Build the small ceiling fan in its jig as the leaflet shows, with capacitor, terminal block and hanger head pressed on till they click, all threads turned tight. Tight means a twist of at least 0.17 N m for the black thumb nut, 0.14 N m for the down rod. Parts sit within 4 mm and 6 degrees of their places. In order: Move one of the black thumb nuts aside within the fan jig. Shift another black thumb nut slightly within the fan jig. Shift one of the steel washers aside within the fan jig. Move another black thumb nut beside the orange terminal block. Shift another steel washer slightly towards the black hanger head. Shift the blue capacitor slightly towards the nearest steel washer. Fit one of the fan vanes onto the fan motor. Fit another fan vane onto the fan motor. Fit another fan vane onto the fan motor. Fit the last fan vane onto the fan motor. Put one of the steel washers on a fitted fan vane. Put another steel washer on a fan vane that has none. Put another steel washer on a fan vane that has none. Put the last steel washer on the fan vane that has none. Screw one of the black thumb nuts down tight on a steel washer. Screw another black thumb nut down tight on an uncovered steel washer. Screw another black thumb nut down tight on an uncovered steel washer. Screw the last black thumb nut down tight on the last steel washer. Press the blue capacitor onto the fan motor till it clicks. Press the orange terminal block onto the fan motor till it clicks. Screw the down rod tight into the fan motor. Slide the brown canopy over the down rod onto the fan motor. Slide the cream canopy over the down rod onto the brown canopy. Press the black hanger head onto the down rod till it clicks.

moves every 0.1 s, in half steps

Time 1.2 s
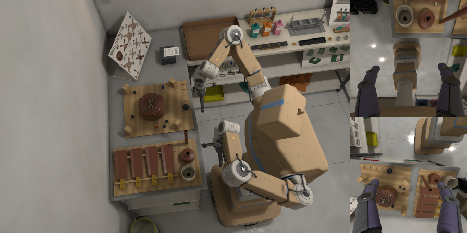C563 R513852456500600500516500401126t500426646i500574647e552766492 L533862380500600500484500599126t500575646i500426647e545784329

R504496498 L503498497
B499499502
B497497507
B495494514
R503498500 B492492521
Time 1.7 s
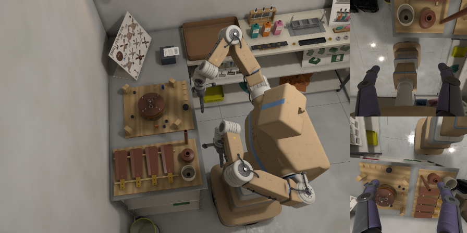C563 R512852455500600500519500402126t500426646i500574647e551766493 L535862380500600500482500598126t500575646i500426647e547784329

B489489527
B487485534
B485482541
L503498500 B482480548
B480478553
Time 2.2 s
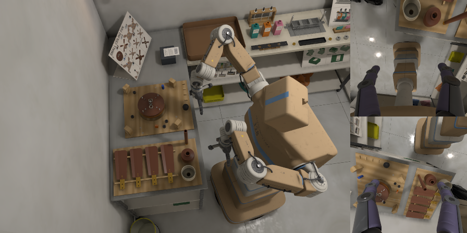C563 R508852451500600500533500406126t500426646i500574647e542766494 L542862380500600500467500594126t500575646i500426647e561784331

B477475559
B476473563
B474470569
B473469571
B472467575
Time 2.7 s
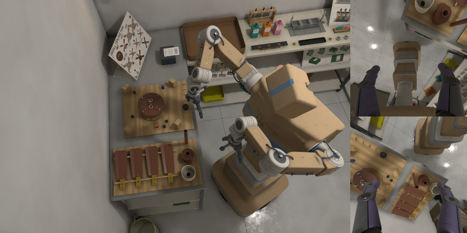C563 R504852443500600500555500417126t500426646i500574647e526766493 L554862383500600500445500583126t500575646i500426647e583784340

B471465580
B471465580
B470464583
B469463585
B469463585
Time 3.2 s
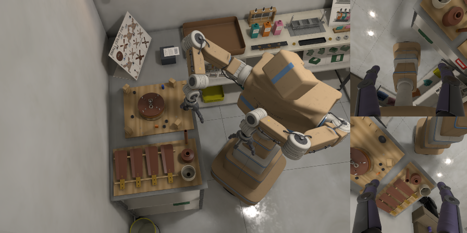C563 R501852432500600500578500438126t500426646i500574647e507766486 L567862389500600500422500562126t500575646i500426647e608784358

B468462586
B469463584
B469463585
B470464581
B470465579
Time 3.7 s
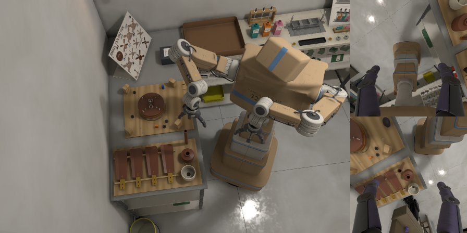C563 R501852421500600500594500465126t500426646i500574647e490766474 L578862401500600500406500535126t500575646i500426647e627784383

B472467576
B473467575
B474469570
B475472565
B477474562
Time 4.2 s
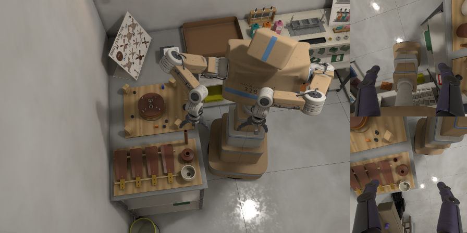C563 R505852412500600500600500491126t500426646i500574647e480766459 L584862412500600500400500509126t500575646i500426647e636784409

B479476556
B481479549
B484482543
B486484537
B488487530
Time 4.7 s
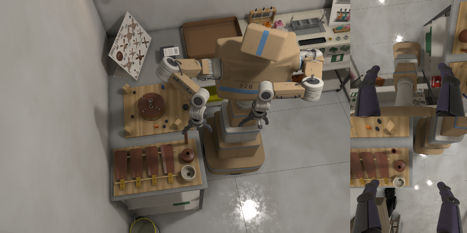C563 R508852406500600500600500507126t500426646i500574647e476766448 L586862420500600500400500493126t500575646i500426647e638784426

B491490524
B494493517
B496496509
hold
hold
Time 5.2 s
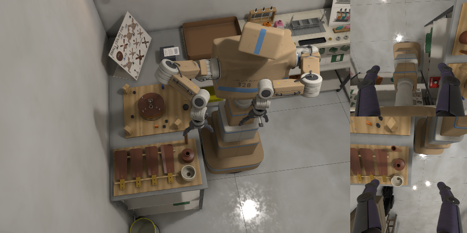C563 R509852405500600500599500512126t500426646i500574647e474766445 L586862422500600500401500488126t500575646i500426647e638784432

hold
hold
hold
hold
hold
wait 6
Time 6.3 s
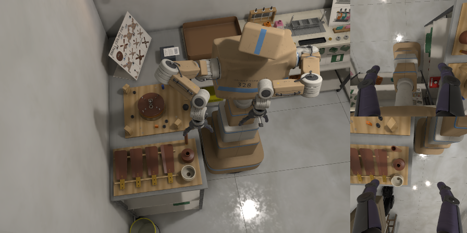C563 R509852405500600500599500512126t500426646i500574647e474766445 L586862422500600500401500488126t500575646i500426647e637784432

R503504503e501508496 L503506503e497508500
R503520503e501524496 L503520503e497524500
R502536504e501540496 L503536503e497540500
R502548504e500548494 L502548504e498548499
R502548501e500548494 L502550504e497548497
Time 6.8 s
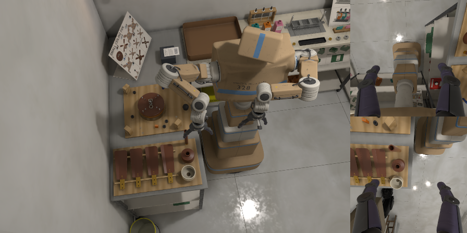C563 R509861405500600500599500512126t500426646i500574647e474773445 L586871422500600500401500488126t500575646i500426647e637792431

R503544503e501546496 L503544503e498546499
R503540503e500544497 L503540503e498544499
R502532504e501540498 L502532504e497540500
R502516504e502530501 L502518504e497526503
hold
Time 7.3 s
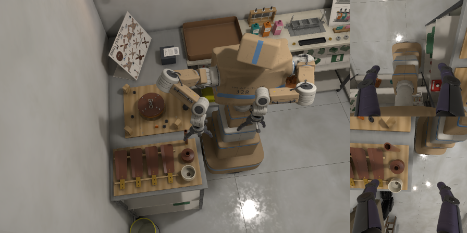C563 R509870405500600500599500512126t500426646i500574647e474784445 L586879422500600500401500488126t500575646i500426647e638802431

hold
hold
hold
R497498503t500501500i500499500
R480498514500498500500t500512500i500488500
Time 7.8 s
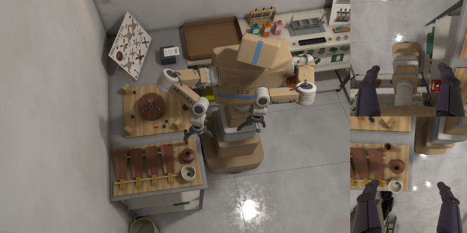C563 R508870405500600500599500512126t500427646i500572647e474784445 L586879422500600500401500488126t500575646i500426647e638802431

R456498526500494500500
R428498543500490500500t500510499i500490499e456510557
R403500556499486502500t500507499i500490499e453504584
R393500568499486502500t500506500i500489500e463500600
R386500576500484503500t500505500i500488500e476494609
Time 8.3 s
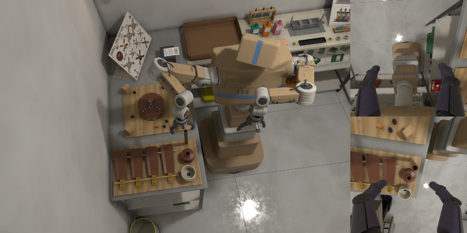C563 R484871419501600499597499523093t500443646i500553647e462787465 L586879422500600500401500488126t500575646i500426647e638802431

R388500580502484504500t500506500i500488498e492490607
R389502584502484504500t500507500i500488493e505488600
R389504591502484501500t500508500i500487487e508496597
R392504594500484503500t500508499i500488487
R392504599502484504500t500508495i500489491e508510576
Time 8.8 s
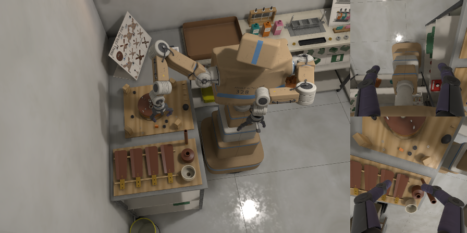C563 R455873442501600499593499537060t500455645i500532633e462786493 L586879422500600500401500488126t500575646i500426647e638802431

R396504601502484504500t500508492i500495496e511510563
R399508603502482504500t500509490
R402510609502482504500t500512489i500496500
R406510614502484504500t500510492
R410510615500484503500t500507496
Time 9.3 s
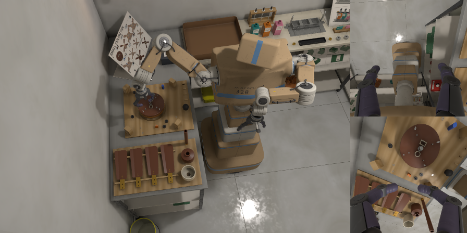C563 R429876469501600499586499552038t500471630i500525631e465789507 L586879422500600500401500488126t500575646i500426647e638802431

R414514616500484503500t500500502i500497499
R417516619502484504500t500501502i500488495
R423520621502484504500t500502499i500501500
R426524624502484504500t500503498
R432530624502484504500i500506502
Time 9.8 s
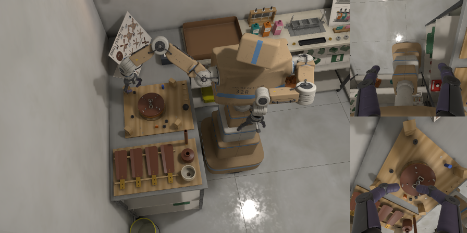C563 R409883500502600499577499564033t500474630i500524630e463793508 L586879422500600500401500488126t500575646i500426647e638802431

R439538622502486504500
R446550610502488504500
R457556592502488504500
R473546559
R488532529502496504500
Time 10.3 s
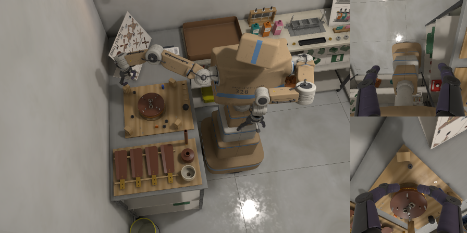C563 R398897522502600499570500571034t500474630i500525630e454810507 L586879422500600500401500488126t500575646i500426647e638802431

R498516511
hold
hold
hold
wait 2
R505496504
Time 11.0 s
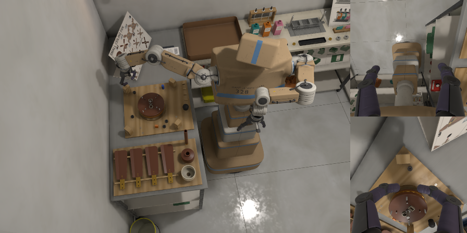C563 R397898523500600500570500571034t500474630i500525630e454812507 L586879422500600500401500488126t500575646i500426647e638802431

R505494504
hold
hold
hold
R506494500
R508492497500504500500
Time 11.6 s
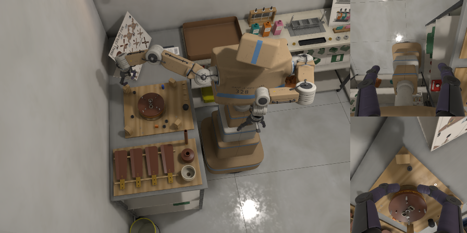C563 R398898523500600500570500571034t500474630i500525630e454811508 L586879422500600500401500488126t500575646i500426647e638802431

R520488480500512500500
R533486462500518500500
R537486458500518500500
R530492465500516500500
R517496480498510499500
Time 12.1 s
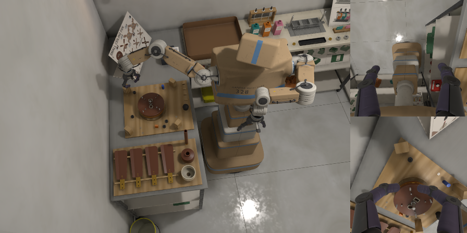C563 R404896515499600500579500561034t500474630i500525630e459804512 L586879422500600500401500488126t500575646i500426647e638802431

R508498494498504499500
hold
hold
B499499500
B492496500
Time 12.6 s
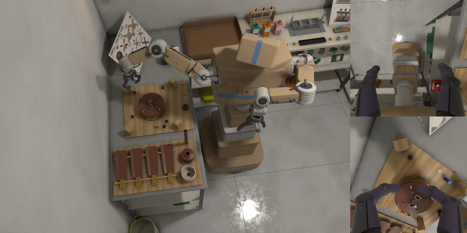C563 R405896514500600500580500560034t500474630i500525630e459804512 L586879422500600500401500488126t500575646i500426647e638802431

B481492500
B474488500
B474488500
B482492500
hold
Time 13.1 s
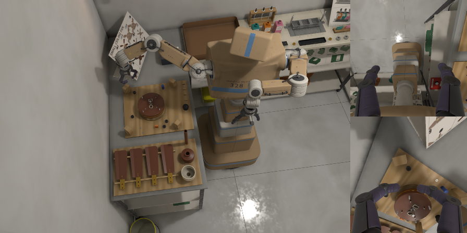C563 R398896525500600499580500560034t500474630i500525630e452804522 L579879434500600500401500489126t500575646i500426647e632802442

hold
hold
hold
hold
hold
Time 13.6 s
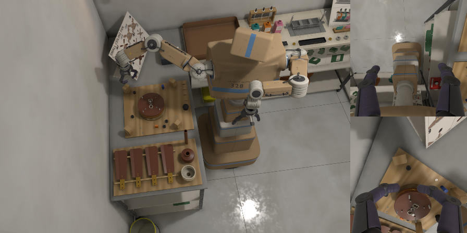C563 R398896524500600500580500560034t500474630i500525630e452804522 L579879433500600500401500488126t500575646i500426647e631802442

hold
hold
hold
hold
R502502501 L502502504
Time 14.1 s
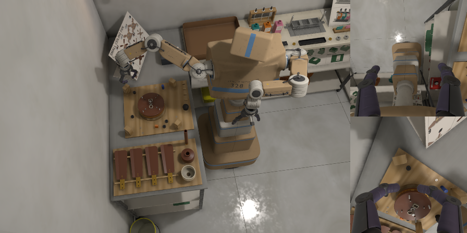C563 R398896524500600500580500560034t500474630i500525630e452804522 L580879433500600500401500488126t500575646i500426647e632802442

R502512501e496510489 L503514503e494514500
R503528503e498520485 L503530503e494530500
R503542503e498532485 L502542501e494544500
R502548501e496540486 L502548501e494548498
R503542503e496538489 L503544503e496544499
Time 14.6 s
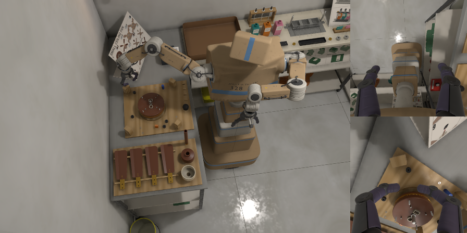C563 R398905524500600500580500560034t500474630i500525630e452809520 L580889433500600500401500488126t500575646i500426647e631811441

R503538503e498538490 L502540504e496542499
R503536503e498538490 L503536503e494540500
R503538503e496540489 L503538503e494540500
R502536501e498538487 L502536501e494538500
R502530501e499534486 L500530503e496536502
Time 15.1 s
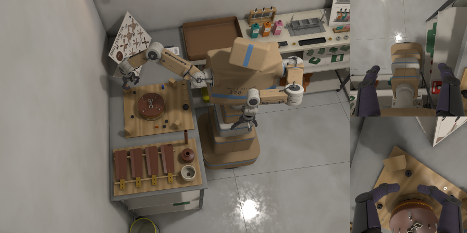C563 R398916524500600500580500560034t500474630i500525630e452819517 L580900433500600500401500488126t500575646i500426647e632822441

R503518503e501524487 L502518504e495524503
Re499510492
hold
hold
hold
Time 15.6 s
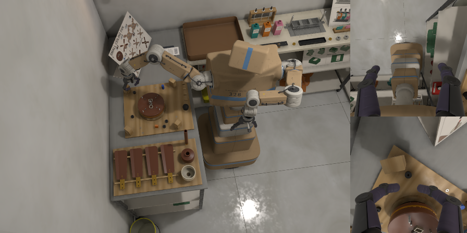C563 R398918524500600500580500560034t500474630i500525630e453821516 L580902433500600500401500488126t500575646i500426647e632825441

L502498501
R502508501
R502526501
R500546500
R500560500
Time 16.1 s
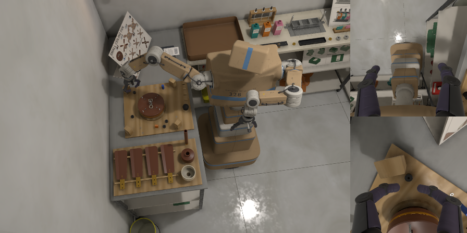C563 R398926524500600500580500560034t500474630i500525630e451825516 L580902433500600500401500488126t500575646i500426647e632825441

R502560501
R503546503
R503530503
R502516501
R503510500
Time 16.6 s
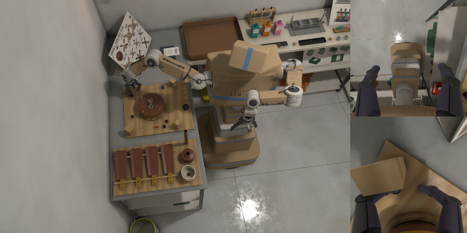C563 R398935524499600499580501560032t500476628i500525630e448832517 L580902433500600500401500488126t500575646i500426647e632825441

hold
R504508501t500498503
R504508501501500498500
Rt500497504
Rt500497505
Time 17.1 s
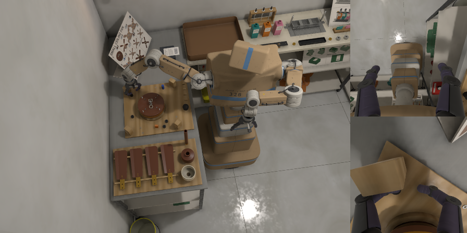C563 R398935524499600499580501560032t500476628i500525630e448832517 L580902433500600500401500488126t500575646i500426647e631825441

hold
R504498501t500496505
R504484501t500496505
R504466501t500496504
R504446501t500499501
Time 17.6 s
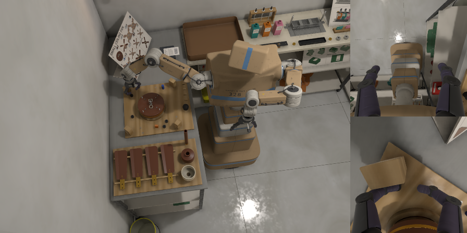C563 R398930524500600500580500560036t500472633i500525630e449830517 L579902433500600500401500489126t500575646i500426647e631825441

R506442502t500502498
R503446505
R499460507t500502498
R498472509
R499484507
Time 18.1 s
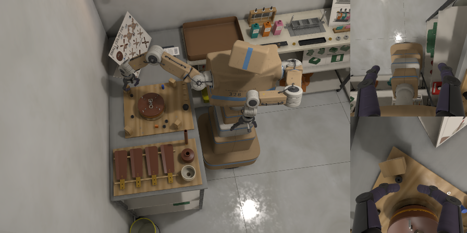C563 R398920525500600500580500560034t500475630i500525630e452823516 L580902433500600500401500488126t500575646i500426647e632825441

hold
hold
R502492501
R502486501500504500500
R502476501500520500500
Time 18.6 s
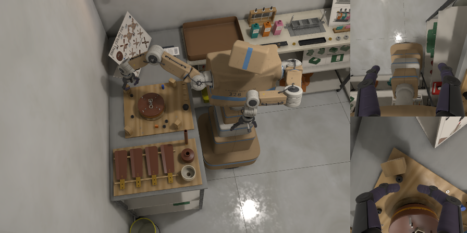C563 R397918525500600500582500557034t500475630i500525630e452822515 L580902433500600500401500488126t500575646i500426647e632825441

R501472498500538500500
R498474496500560500500
R497480495500576500500
R497486495500588500500
R497488495500594500500
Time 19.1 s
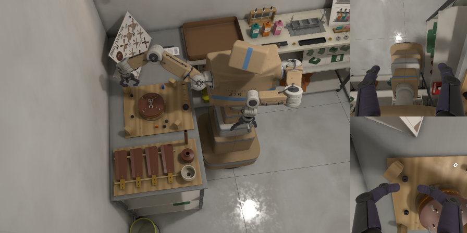C563 R396913524500600500600500496034t500475630i500525630e453821516 L580902433500600500401500488126t500575646i500426647e632825441

R495492493499596502500
R495494493500598500500
R497496495498596499500
R497498495500594500500
R498500493500596500500
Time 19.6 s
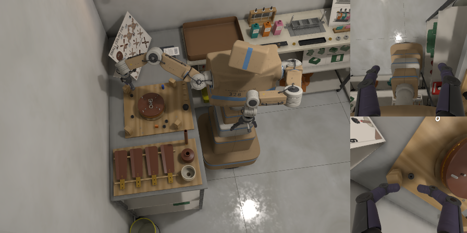C563 R394912522500600500559500419034t500475630i500525630e451826517 L580902433500600500401500488126t500575646i500426647e632825441

R498502493500598500500
R498504493500596500500
R497510492500596500500
R497520495500592500500e484534488
R498534496500584500500e487532491
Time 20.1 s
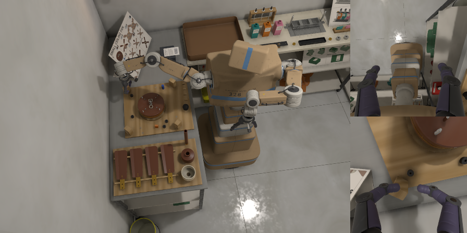C563 R393916519500600500475500403034t500475630i500525630e448834517 L580902433500600500401500488126t500575646i500426647e632825441

R500552497500550500500e490536496
R501566498500518500500
R502562501
R503550503
R503532503
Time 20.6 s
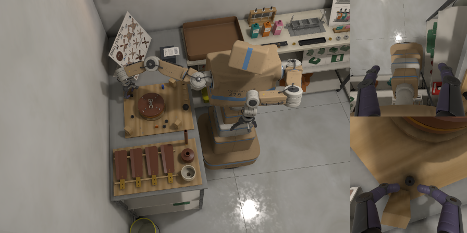C563 R393932519500600500460500408034t500475630i500525630e445843517 L580902433500600500401500488126t500575646i500426647e632825441

R503518503
R502508501
hold
hold
hold
R507496501
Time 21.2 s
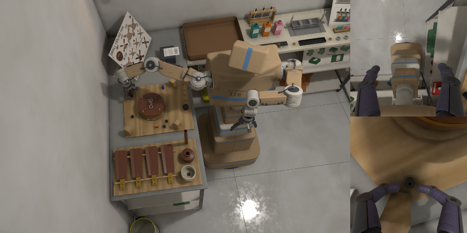C563 R393934519500600500461500408034t500475630i500525630e445845517 L580902433500600500401500488126t500575646i500426647e632825441

R510494498
R511494496499500502500
R512496495
R511498496
R510500498
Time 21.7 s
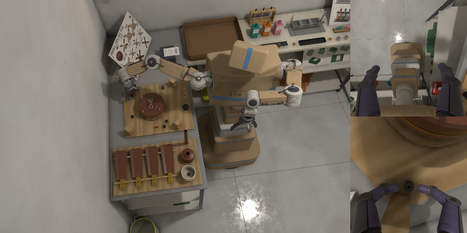C563 R395934518499600500461500408034t500475630i500525630e447844520 L580902433500600500401500488126t500575646i500426647e632825441

hold
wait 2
Rt500504500i500495500
hold
Rt500504500i500495500
Rt500503500i500495500
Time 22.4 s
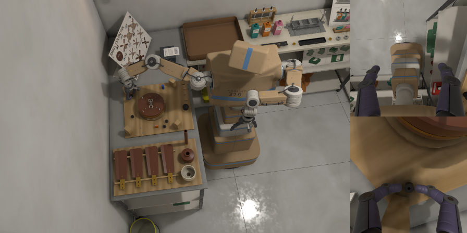C563 R395935517500600500461500408024t500479630i500520630e447844520 L580902433500600500401500488126t500575646i500426647e632825441

Ri500495500
Rt500503500i500495500
Rt500503500i500495500
Rt500504500i500495500
Rt500504500i500498500
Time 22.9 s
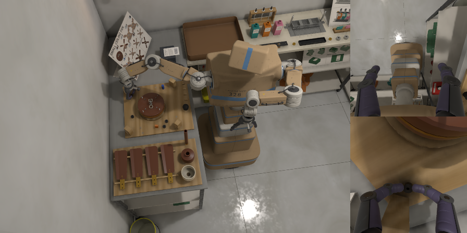C563 R395934517500600500461500408016t500482631i500515631e447844520 L580902433500600500401500488126t500575646i500426647e632825441

Rt500501498i500497498
Rt500502497i500493496
Rt500504496i500490494
Rt500506496i500490494
Rt500508497i500489495
hold
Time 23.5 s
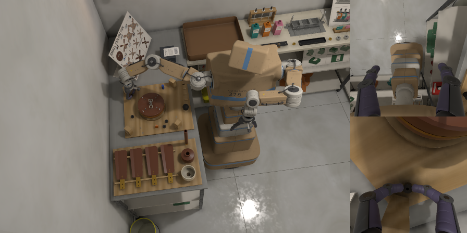C563 R395935517500600500461500408015t500482631i500514631e447844520 L580902433500600500401500488126t500575646i500426647e632825441

hold
Rt500507496i500489494
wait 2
Rt500504498i500494497
Rt500500501i500499500
Rt500498500i500502500
Rt500495500i500505500
Rt500491499i500512500
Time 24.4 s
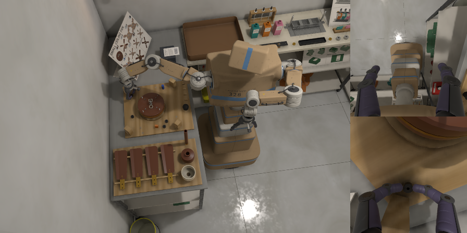C563 R395935518500600500461500408022t500478631i500517631e447844520 L580902433500600500401500488126t500575646i500426647e632825441

Rt500494500i500510500
Rt500497499
hold
hold
Ri500500499
Rt500501500
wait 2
R502498501
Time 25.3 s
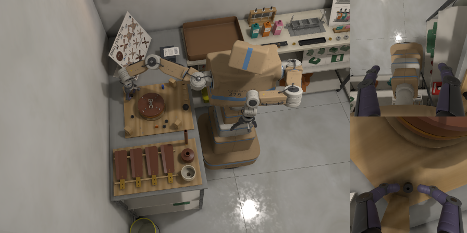C563 R395935517500600500461500408034t500475630i500525630e447844520 L580902433500600500401500488126t500575646i500426647e632825441

R499500504
R498502506
R498502506
R499502504
R502502504
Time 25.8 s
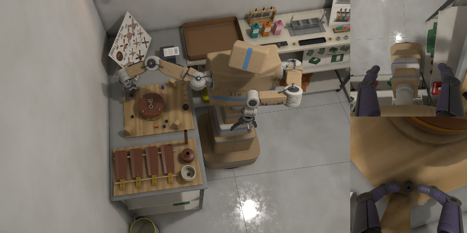C563 R394936518500600500461500408034t500475630i500525630e446845519 L580902433500600500401500488126t500575646i500426647e632825441

hold
R504500501
R504502501
R503502503
R502502501
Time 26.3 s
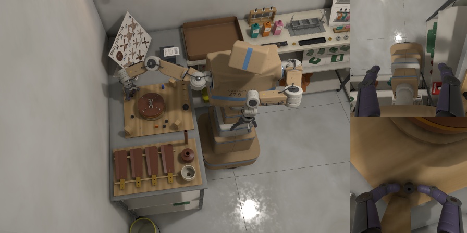C563 R394937518500600500461500408034t500475630i500525630e446846519 L580902433500600500401500488126t500575646i500426647e632825441

R502502501
hold
R504500501
R503496503
Ri500500501
hold
R503498500
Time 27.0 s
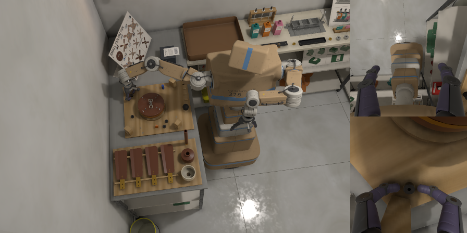C563 R394937518500600500461500408033t500475630i500525631e446846519 L580902433500600500401500488126t500575646i500426647e632825441

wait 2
Rt500505500i500495500
R507498498
Ri500495500
Rt500502500i500495500
Rt500502500i500495500
